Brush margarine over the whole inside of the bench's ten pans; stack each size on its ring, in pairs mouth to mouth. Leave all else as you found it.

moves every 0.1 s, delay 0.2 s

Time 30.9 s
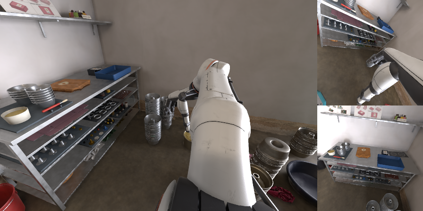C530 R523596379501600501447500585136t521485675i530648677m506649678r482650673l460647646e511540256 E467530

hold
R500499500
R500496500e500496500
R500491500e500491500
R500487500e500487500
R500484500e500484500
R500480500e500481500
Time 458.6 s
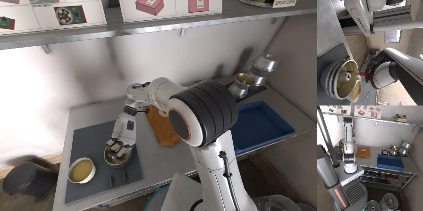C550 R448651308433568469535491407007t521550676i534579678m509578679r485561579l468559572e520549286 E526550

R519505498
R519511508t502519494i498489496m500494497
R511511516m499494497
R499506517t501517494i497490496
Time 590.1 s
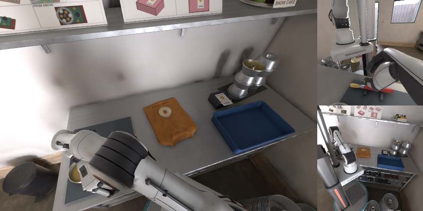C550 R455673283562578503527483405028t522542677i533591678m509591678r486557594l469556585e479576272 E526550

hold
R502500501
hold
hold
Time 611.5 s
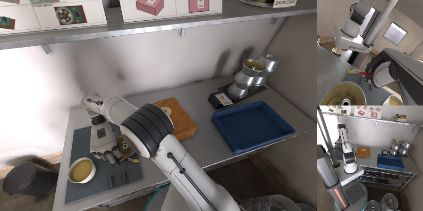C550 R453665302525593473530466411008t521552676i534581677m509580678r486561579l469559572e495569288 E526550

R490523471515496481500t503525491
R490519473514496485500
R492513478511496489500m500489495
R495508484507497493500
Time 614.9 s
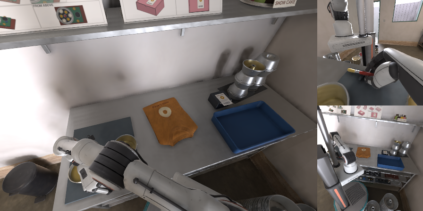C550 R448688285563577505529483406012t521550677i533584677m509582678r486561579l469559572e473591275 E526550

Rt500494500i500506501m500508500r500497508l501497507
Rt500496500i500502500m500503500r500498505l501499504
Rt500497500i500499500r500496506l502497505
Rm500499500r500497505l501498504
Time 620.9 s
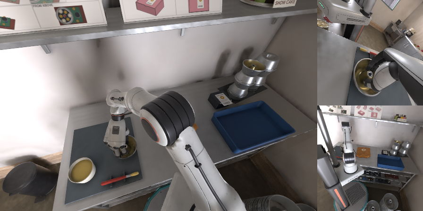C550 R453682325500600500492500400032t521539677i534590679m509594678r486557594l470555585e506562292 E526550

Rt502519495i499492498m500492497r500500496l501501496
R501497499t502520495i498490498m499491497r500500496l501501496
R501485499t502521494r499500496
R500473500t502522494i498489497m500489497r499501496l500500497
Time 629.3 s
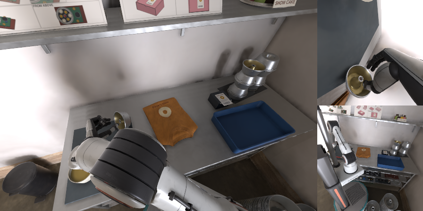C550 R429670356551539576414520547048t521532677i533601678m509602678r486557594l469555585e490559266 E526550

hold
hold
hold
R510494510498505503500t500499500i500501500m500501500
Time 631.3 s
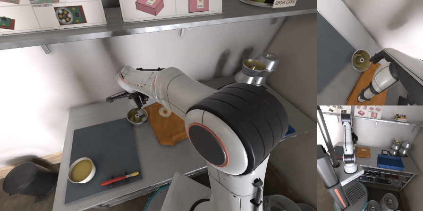C550 R476652364526593474468533589136t521488676i534645678m509645678r486557594l469555585e526541273 E526550

R495504496482501521500
R499510514486500523500
R503517529490500524500
R504524536493500525500
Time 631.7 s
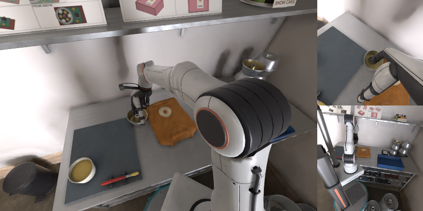C550 R472653358498586449459545579136t521488676i534645678m509645678r486557594l469555585e531542278 E526550

R500527535496500526500
R491525528499500528500
R482520520501502529500
R479511514502504527500
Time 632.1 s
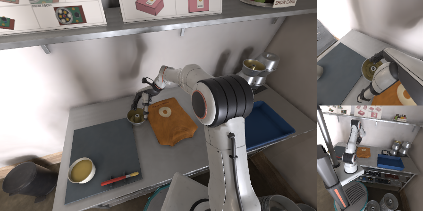C550 R471662373469575442442533574136t521488676i534645678m509645678r486557594l469555585e534554297 E526550

R480505511503505523500
R485501508503505517500
R490500505502504512500
R495500501501503507500
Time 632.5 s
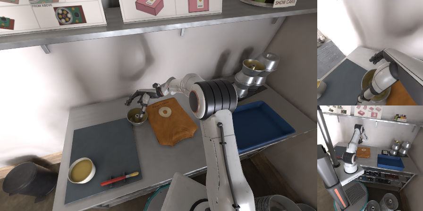C550 R461665381442561446437508577136t521488676i534645678m509645678r486557594l469555585e537565308 E526550

hold
hold
hold
hold
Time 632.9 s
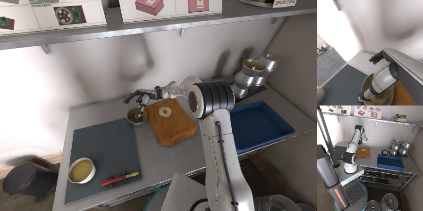C550 R459665382435557449439502579136t521488676i534645678m509645678r486557594l469555585e537568310 E526550

hold
R499499498
R499499497
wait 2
R500499498
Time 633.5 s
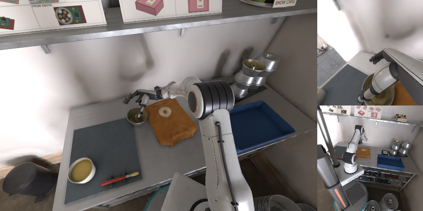C550 R459665382435557449439502579136t521488676i534645678m509645678r486557594l469555585e537568310 E526550

hold
R501499498501499498500t500506501i500496500m500496500
R501498498505497495500t500512501i500491500m500491500
R500497497511496490500t500513500i500489500m500489500
R500498495516494486500t500510500i500490500m500489500
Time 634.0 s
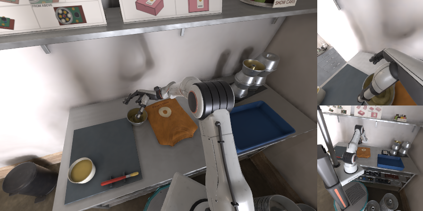C550 R459665382436557449439502579135t521488676i534645678m509645678r486557594l469555585e537567310 E526550

R501498495518493483500t500509500i500490500m500488500
R501499495520492481500t500511500i500490500m500488500
R501498495521491480500t500510500i500490500m500488500
R502499494521490480500t500509500i500490500m500488500
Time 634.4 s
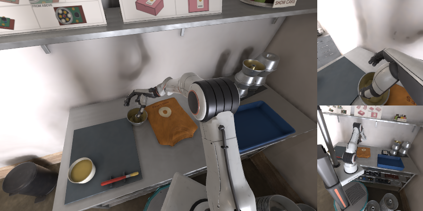C550 R459666381450575456434499575107t521503677i533631678m509632678r486557594l469555585e534560304 E526550

R502500494521491481500t500509500i500490500m500488500
R501501494519492484500t500508500i500489500m500488500
R501500495516492487500t500509500i500488500m500487500
R502500496512494490500t500509500i500487500m500488500
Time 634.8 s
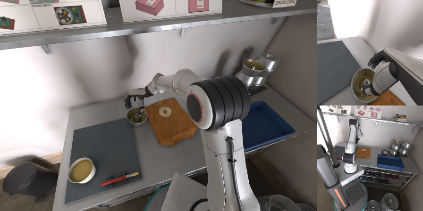C550 R462667381483597481423499564076t521517677i533616678m509614678r486557594l469555585e530551293 E526550

R502500497508496493500t500510500i500493500m500494500
Rt500510500i500493500m500496500
Rt500505499i500495499m500495499r500500499l501500499
Rt500501500i500497500m500498500r499500500l501500500
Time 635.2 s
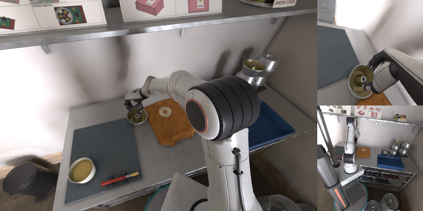C550 R463668381499600499418500557050t521529677i533601679m509599678r486557594l469555585e529547287 E526550

Rt500502500
hold
Rm500501500
Rr501500500
hold
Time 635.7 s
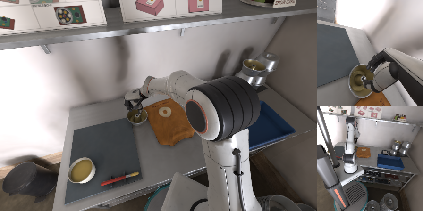C550 R463668380500600500418500557040t521535677i533597679m509597678r485557594l470555585e528547287 E526550

hold
R501499500
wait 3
R503505499499500503500
R506511499498500506500
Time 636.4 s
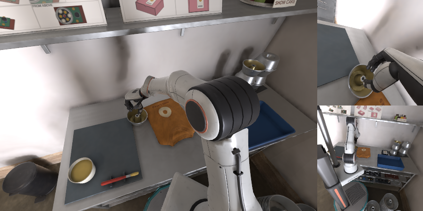C550 R464668381500600500418500557040t521536677i533597679m509597678r486557594l470555585e528547287 E526550

R508517499497501507500
R507519498497501507500
R504519498498500504500
R501518498
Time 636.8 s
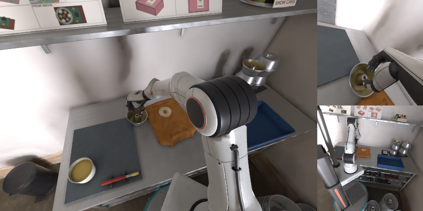C550 R465671381495600498418497557040t521536677i533597679m509597678r486557594l470555585e530549290 E526550

R499517498
R499514497
R499507498
hold
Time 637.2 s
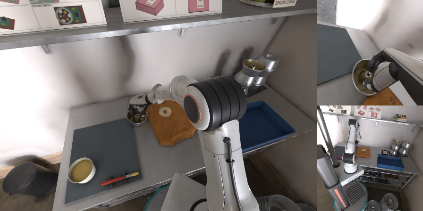C550 R465681380490599495418495557040t521536677i533597679m509597678r486557594l470555585e529553294 E526550

hold
R501499499
Rt500504500i500495500m500497500
Rt500506500i500493500m500495500
Rt500506500i500493500m500495500
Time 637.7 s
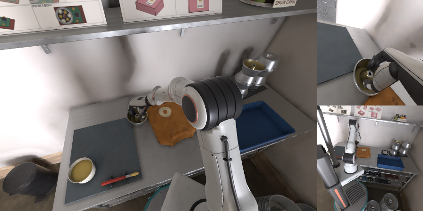C550 R465683380490599495418495557040t521536677i533597679m509597678r486557594l470555585e529554295 E526550

Rt500505500i500498500m500495500
Rt500500499i500500499m500494500
Rt500506498i500494498m500497498l500500499
Rt501517495i499488497m499493496r499500496l500500497
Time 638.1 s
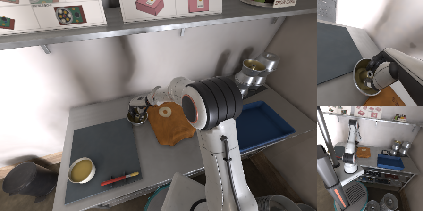C550 R465683380490599495418495557029t522541677i534591679m509592678r486557594l470555585e529554295 E526550

Rt501519495l501500496
Rt502521495i498491498m500491497r500500496l501501496
Rt502521494r500500496l501501496
R500497499i498491497r500500496l501501496
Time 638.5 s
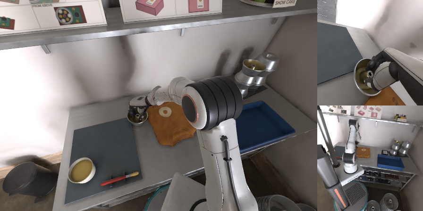C550 R465683380490599495418495557025t521543676i534587678m508591677r486557591l470556582e529554295 E526550

R500488498i498490497m499490496r500501496
R499479498500499499500r500501496l500501497
R495479496499496497500t502521494i498489497m500489496r500501496l500501497
R490486494499493494500t502524492i498488496m500488495r500501496l500501497
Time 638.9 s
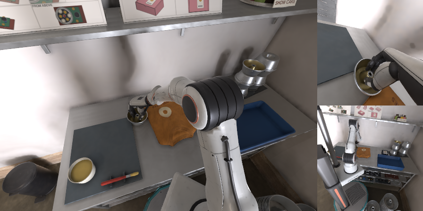C550 R465681380490599495418495557024t521544676i534588678m509591678r486557586l470557577e529553294 E526550

R489492493499492490500t503527491i498487496m500486495l500501497
R490493492500493488500t503529490i498486495m499486494r499502498
R490493490501493486500l500501499
R490494488502494485500r499502499
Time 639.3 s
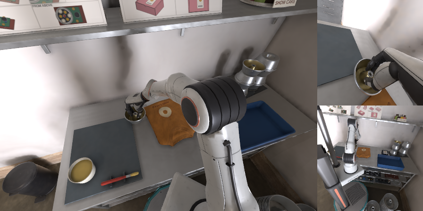C550 R462675378499600493413503550023t522544676i534587678m509591678r486558581l469558574e527551292 E526550

R489495487504494485500
R488495485506494485500
R487494484508494485500
R486495483509494485500
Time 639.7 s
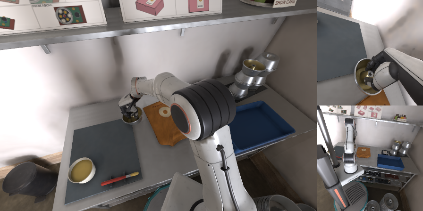C550 R459673374521598497412520542022t522545676i535586677m508591678r486560580l469559573e521551289 E526550

R485496483510494486500
R485496483511494486500
R485497483512493487500
R485498483513493487500
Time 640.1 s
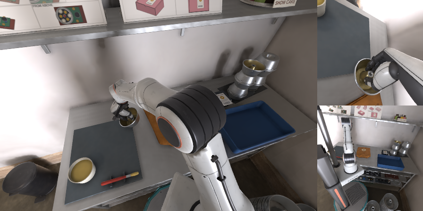C550 R453671368541590511414534538022t522545676i535586677m508591678r486560580l469559573e514550283 E526550

R487499483513493487500
R488501483514493487500
R489502484515493488500
R489504484516493488500
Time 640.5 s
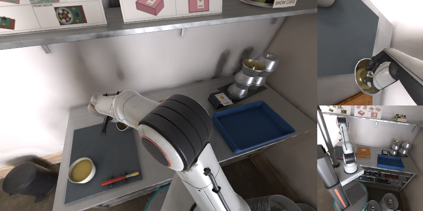C550 R448670363554579529418542538022t522545676i535586677m508591678r486560580l469559573e507550276 E526550

R490506483516492489500
R491507482516492490500
R491505482516492492500
R492505483514492494500
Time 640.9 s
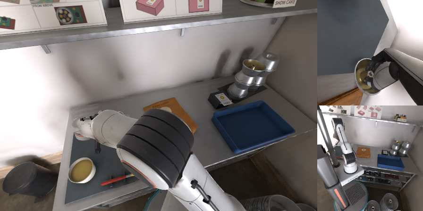C550 R443671357563557553422548540022t522545676i535586677m508591678r486560580l469559573e499553270 E526550

R493504487510493496500
R495503490507495497500
R498502495
R500500499501499500500
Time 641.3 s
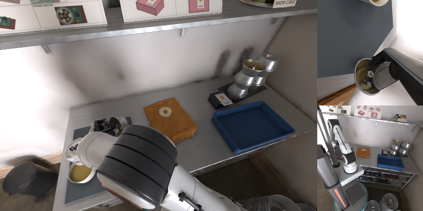C550 R438672351560540569422547541022t522545676i535586677m508591678r486560580l469559573e493555265 E526550

hold
R501499500500500500500
hold
hold
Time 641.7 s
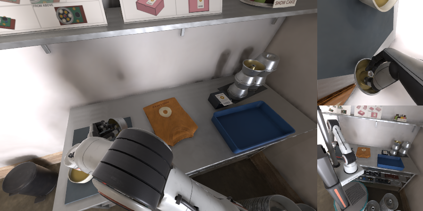C550 R437672350559537572421546541022t522545676i535586677m508591678r486560580l469559573e492556264 E526550

hold
hold
R502499500
R502499501
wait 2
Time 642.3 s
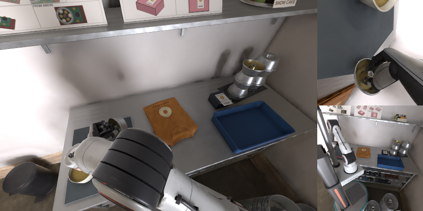C550 R437672350559537572422547541022t522545676i535586677m508591678r486560580l469559573e492556264 E526550

hold
R502504498499498502500
R502508498498497503500t502527491i496487496m501485494r500501499
R503509498499498502500
R501508499499499502500
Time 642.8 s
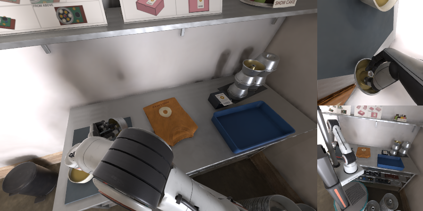C550 R437672350559537572421546541022t522545676i535586677m508591678r486560580l469559573e493556264 E526550

R501507499
R501505500
R502503500
hold
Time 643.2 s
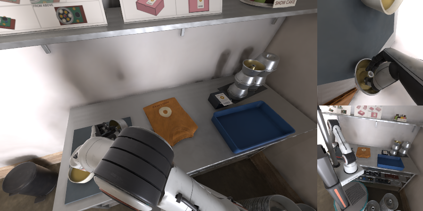C550 R437677349556540573419544537022t521545676i533586678m509591678r486561580l469559572e492556265 E526550

R501500500
hold
hold
hold
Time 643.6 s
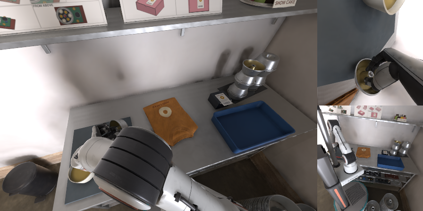C550 R438678349555541573419544537022t521545676i533586678m509591677r486561580l469559572e492557265 E526550

Rt501514496i499494498m500493497
Rt499500500i500499500m500499500
Rt500499500i500501500m500501500
Rt500499500i500502500m500502500
Rt500499500i500503500m500502500
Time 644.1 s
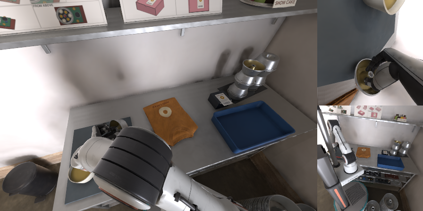C550 R438678349556541573419544537025t521543676i533586678m510591678r486561580l469559572e492557265 E526550

Rt500498500i500503500m500503500
Rt500491500i500510500m500508500r500499502l501498503
Rt500490500i500512500m500508500r500497509l501497505
Rm499505500r500499507l501497508
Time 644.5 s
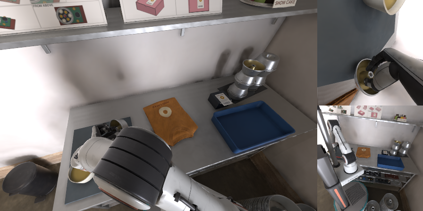C550 R438678349556541573419544537030t521541676i533590678m510595678r486561580l469559573e492557265 E526550

Rr500499503
Rr500500503l500500504
hold
Rr500501504l501500503
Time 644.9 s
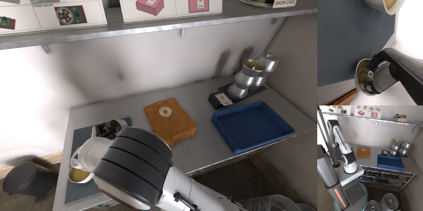C550 R438678349556541573419544537048t521532676i533601678m509601678r486558587l469556581e492557265 E526550

Rr500500503l501500502
R497496494t501500500r500500503l501500502
R489490485r500499502
R482484477
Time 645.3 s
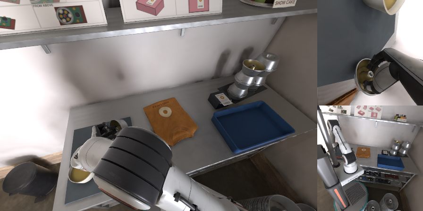C550 R437678349556541573419544538048t521531676i533601678m509601678r486558592l470556584e492557265 E526550

R479481473r500499501
R484485478
R493493490
R500499499
